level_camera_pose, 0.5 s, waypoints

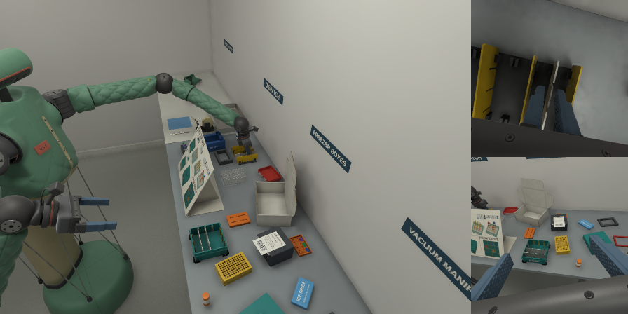R -356 586 544, 80 43 41, 51 -13 -85, 110. L 76 994 1421, 21 98 6, 28 0 -96, 16. Base. Camera 1042, 0 59 81, 100 0 0
R411646386580543541551487415110 L519749605521598506528500404016 B500500500

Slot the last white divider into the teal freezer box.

L519748605522597506527500404000 B500499500
